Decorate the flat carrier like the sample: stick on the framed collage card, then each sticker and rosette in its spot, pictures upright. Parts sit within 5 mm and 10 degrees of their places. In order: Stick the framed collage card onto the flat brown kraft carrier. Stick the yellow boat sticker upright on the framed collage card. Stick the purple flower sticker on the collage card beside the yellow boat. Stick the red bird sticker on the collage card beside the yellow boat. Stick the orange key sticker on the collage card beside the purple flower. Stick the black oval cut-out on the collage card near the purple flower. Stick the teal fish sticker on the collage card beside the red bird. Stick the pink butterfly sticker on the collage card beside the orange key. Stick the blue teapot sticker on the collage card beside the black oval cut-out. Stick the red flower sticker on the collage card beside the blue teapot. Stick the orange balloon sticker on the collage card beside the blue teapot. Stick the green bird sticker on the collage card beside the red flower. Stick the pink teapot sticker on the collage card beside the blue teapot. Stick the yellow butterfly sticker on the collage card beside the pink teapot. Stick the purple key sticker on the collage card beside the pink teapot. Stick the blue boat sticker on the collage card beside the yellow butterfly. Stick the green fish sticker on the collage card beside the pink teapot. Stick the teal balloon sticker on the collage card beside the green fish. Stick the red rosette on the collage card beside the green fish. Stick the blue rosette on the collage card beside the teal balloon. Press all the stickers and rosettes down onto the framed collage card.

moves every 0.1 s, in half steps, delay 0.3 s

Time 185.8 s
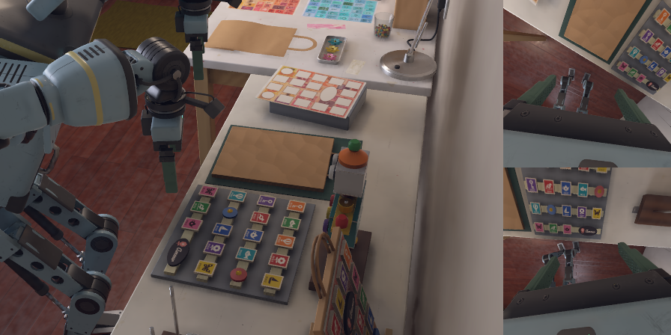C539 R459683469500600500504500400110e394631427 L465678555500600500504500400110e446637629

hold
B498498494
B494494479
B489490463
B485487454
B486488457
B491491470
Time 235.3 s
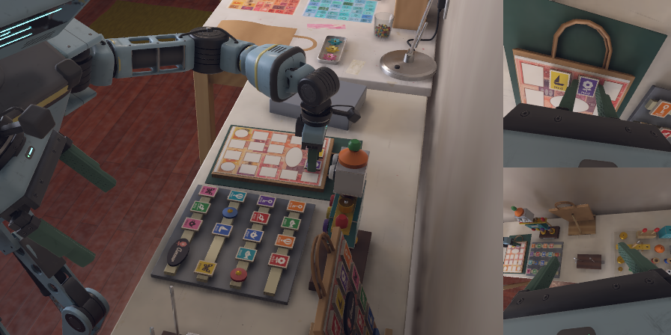C539 R451631379565576502497505400110e345624376 L531737539500600500478500403033e469684585

L500498500
hold
hold
hold
hold
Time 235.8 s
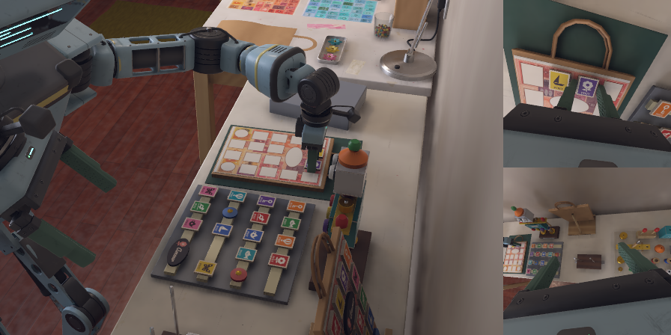C539 R451631379565576502497505400110e346624376 L531737539500600500478500403037e468684585

hold
L500492500
L501480498
L498464495
L490456487
L475464466
L462478445500500500503e506490490
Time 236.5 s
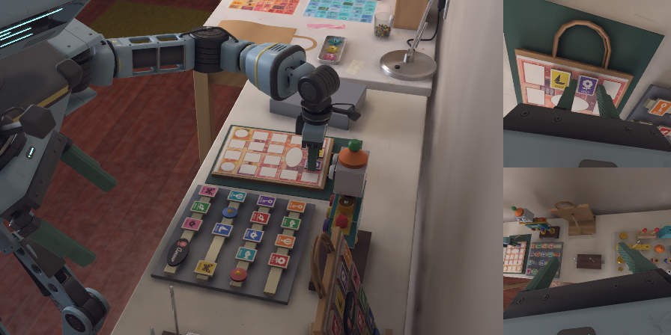C539 R451631379565576502497505400110e346624376 L531735539500600500478500403037e469684585

L450490427499502502500
L443496418
L437502413500502500500
L437500411500502500504
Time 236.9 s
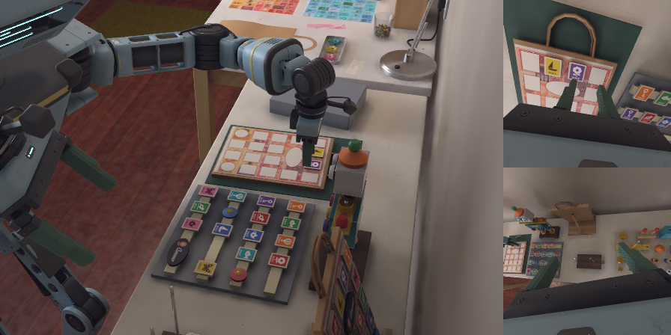C539 R451631379565576502497505400110e345624376 L526727532500600500478500403040e469682584

L437500411500504500500e515504459
L442500415
L444502420
L450504432499502502500
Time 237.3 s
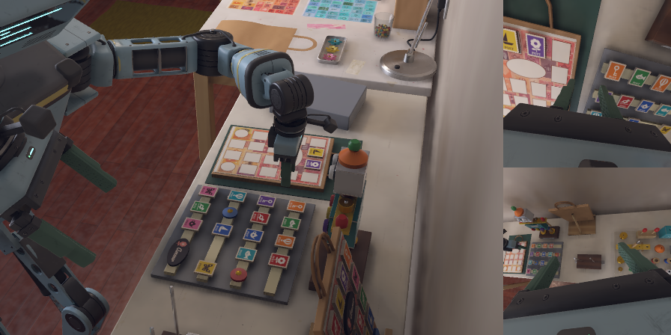C539 R451631379565576502497505400110e345624376 L513727513500600500476500403044e472683578

L465508453
L481508473
hold
hold
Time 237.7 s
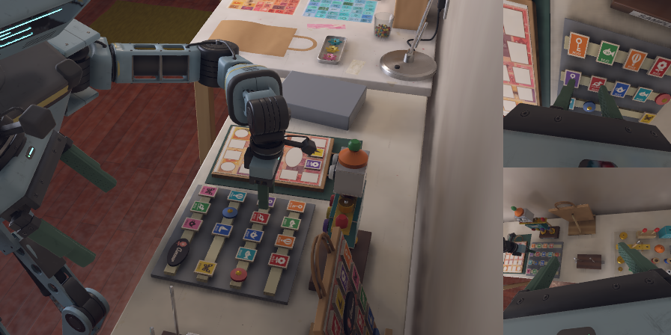C539 R451631379565576502497505400110e346624376 L501727496500600500474500403044e475685568

L500500500
hold
L500500500
hold
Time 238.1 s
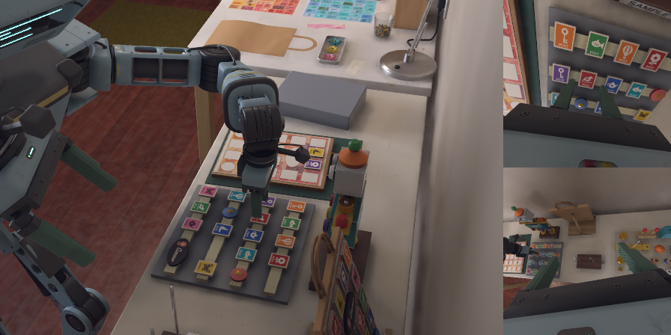C539 R451631379565576502497505400110e346624376 L498728492500600500474500403044e475686565

L500502500
L500514500
L500526500
L500530500
L500528500
L500520500
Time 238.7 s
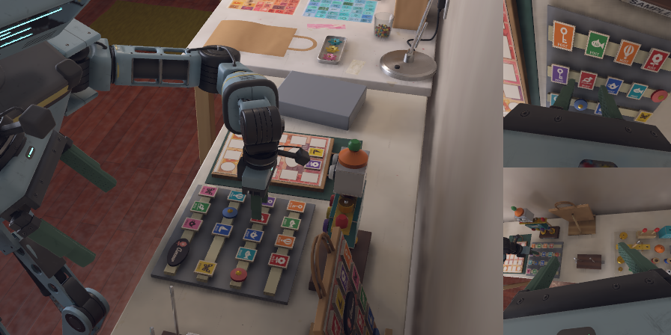C539 R451631379565576502497505400110e346624376 L498730492500600500474500403044e475686565

L500512500
L500506500
hold
L500500500500500500485
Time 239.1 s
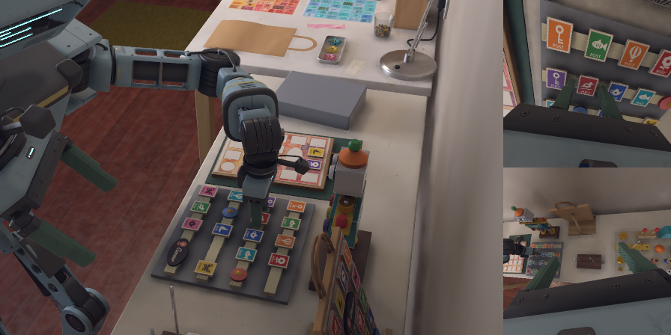C539 R451631379565576502497505400110e346624376 L499735492500600500474500403044e475689565

hold
hold
hold
hold
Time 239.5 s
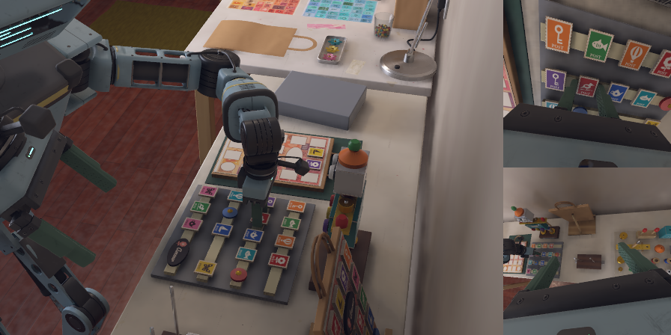C539 R451631379565576502497505400110e346624376 L499736492500600500474500403033e475689566

L500500500500500500494
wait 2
L500490500
L500480500
L505468509e501478507
L512462522
L526470546
L537484567
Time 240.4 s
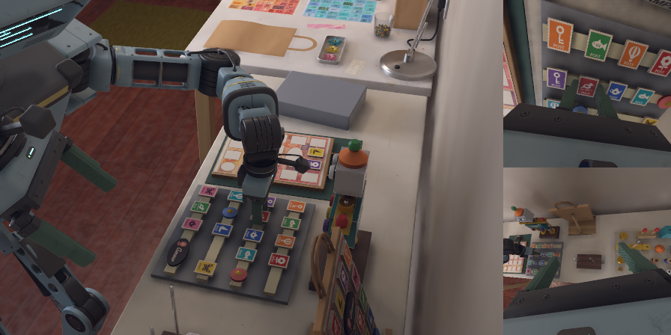C539 R451631379565576502497505400110e346624376 L499734492500600500474500403033e475688565

L545492584500498500500
L551498591
L550500592501498498500
L550500592
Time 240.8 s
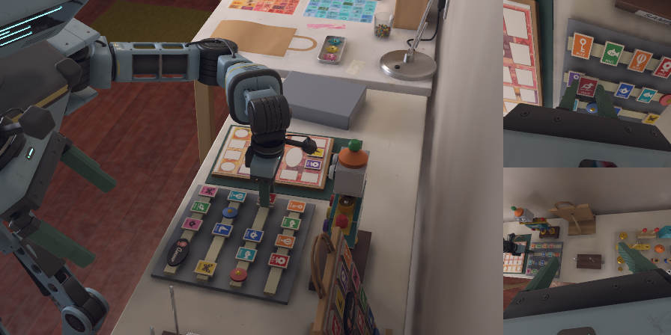C539 R451631379565576502497505400110e345624376 L502728499500600500474500403033e473684572

L550500592500498500500
L552500593e485486535
L550500592500498500500e484488532
L550500592e487490525
